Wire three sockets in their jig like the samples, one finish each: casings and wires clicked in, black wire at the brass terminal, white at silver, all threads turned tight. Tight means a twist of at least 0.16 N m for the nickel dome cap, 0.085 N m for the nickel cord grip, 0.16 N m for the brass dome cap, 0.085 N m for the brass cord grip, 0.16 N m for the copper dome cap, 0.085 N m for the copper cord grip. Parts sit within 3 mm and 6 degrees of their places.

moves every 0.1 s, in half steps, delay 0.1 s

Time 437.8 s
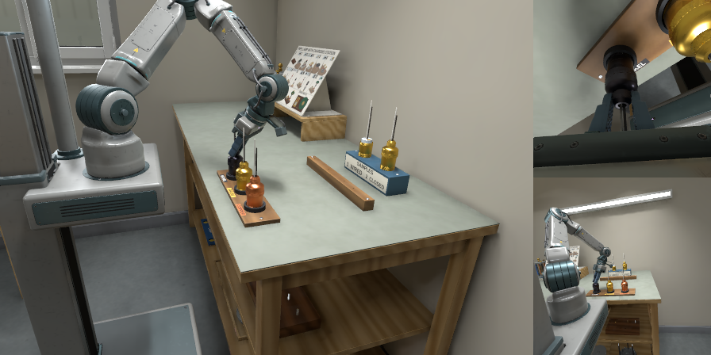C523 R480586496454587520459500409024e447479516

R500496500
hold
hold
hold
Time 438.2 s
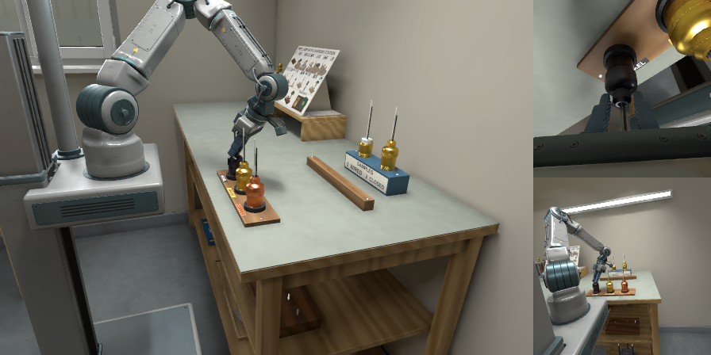C523 R480586496454587520459500409031e447479516

hold
hold
R503506499504492514531
R503514499508484527500
R507526499512478538500
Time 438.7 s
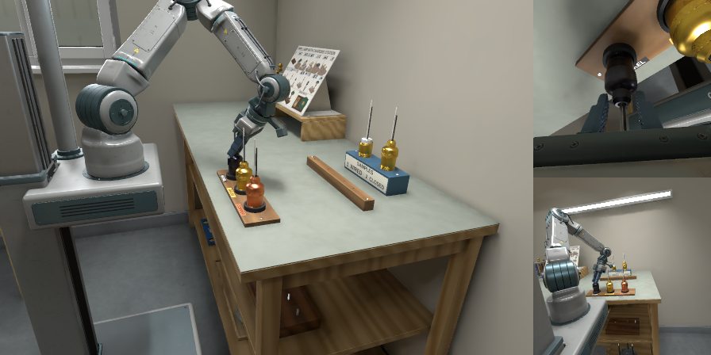C523 R480586496449583520463500407051e448480516

R504532497512476545500
R501538498512474550500
R500540500511474551500
R497538501508478545500e561594510
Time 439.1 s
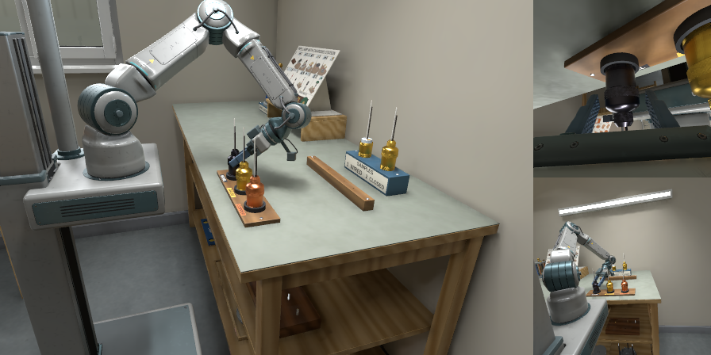C523 R481593496422561516479499402062e466495517

R496530500504482534489
R496520500503490520500
R498510499501496507500
R501506498499498502500
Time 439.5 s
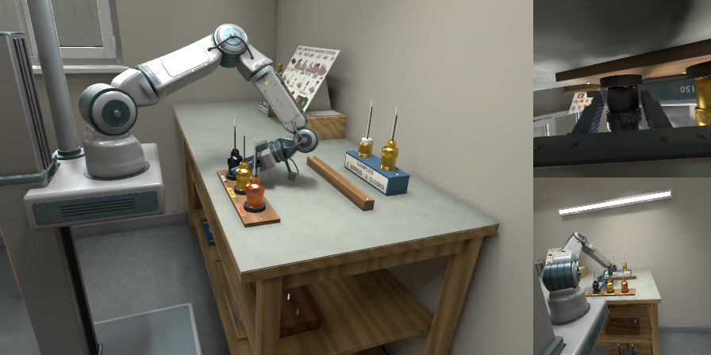C523 R480599496410543509490500401051e476511518

R500506500
R500510500500500500500
R500510500
hold
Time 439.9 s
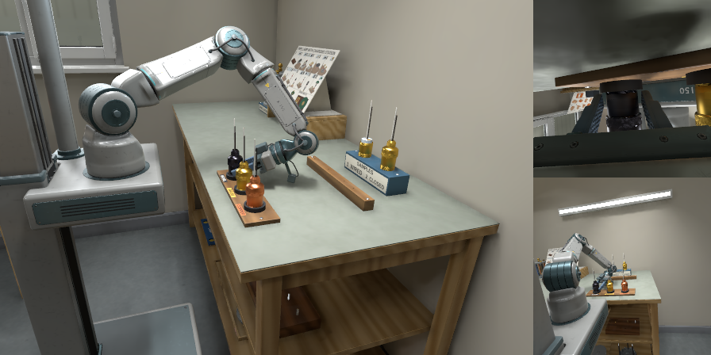C523 R480600496410542508491499400051e476513518

hold
R500498500
R500494500
hold
hold
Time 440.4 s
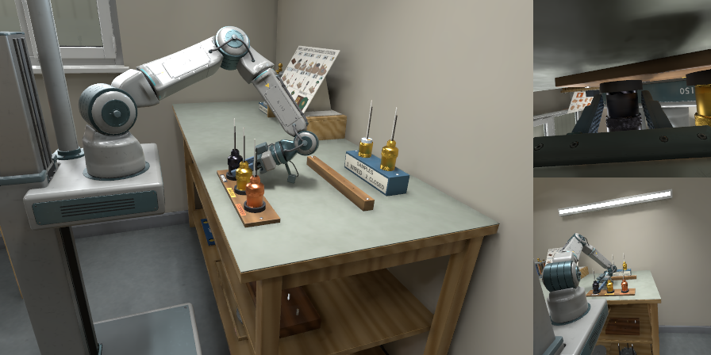C523 R480600496410542508491500400051e476512518

hold
R500500500500500500479
hold
hold
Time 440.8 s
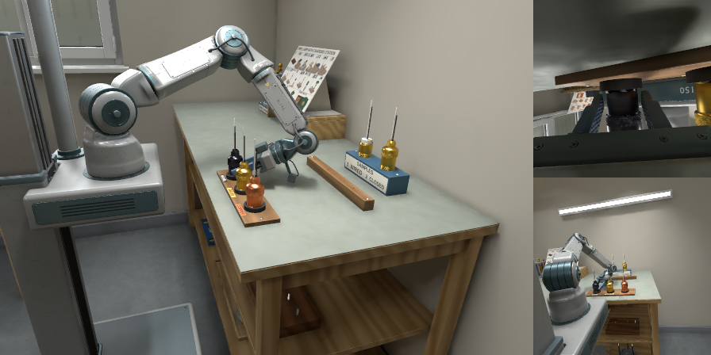C523 R480599496410542508491499400050e476512518

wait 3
R500494500
R500488500
R500492500
R500504500
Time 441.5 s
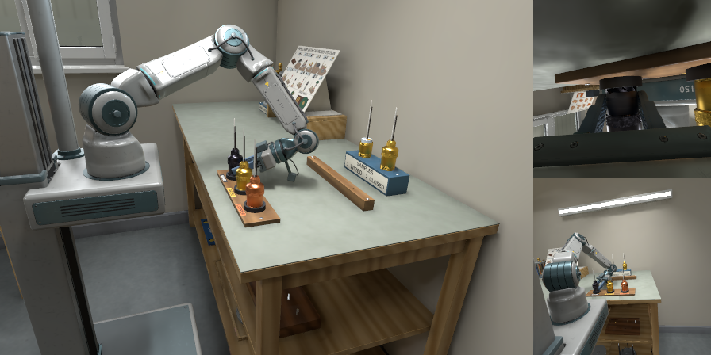C523 R480599496410542508491499400041e476511517

R501514498
R501518498501500498500
R500516500
R500522500500500496500
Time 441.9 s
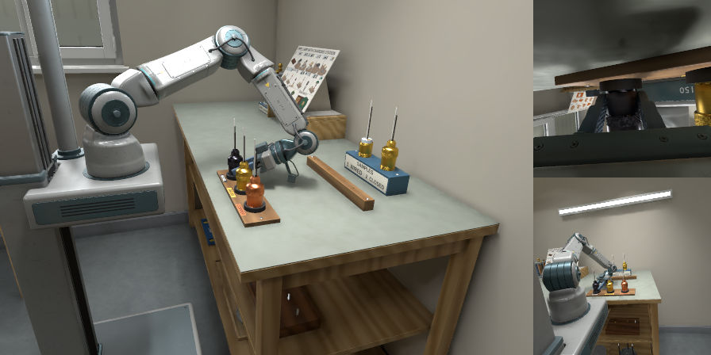C523 R480599496410542508491500400041e476512517

hold
R500522500
hold
hold
R500510500498500495500
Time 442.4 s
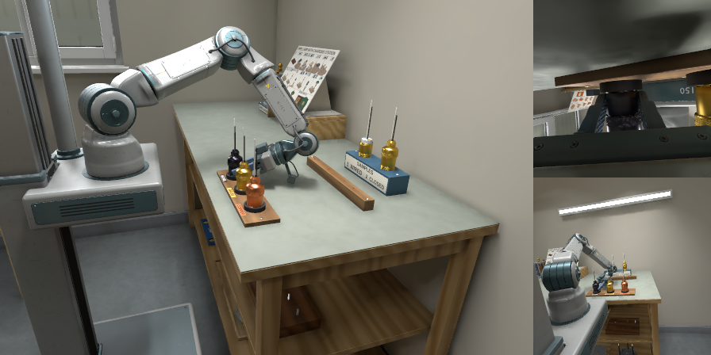C523 R480600496409541509490500400041e477513517

R500504500499500497517
R500502500
hold
hold
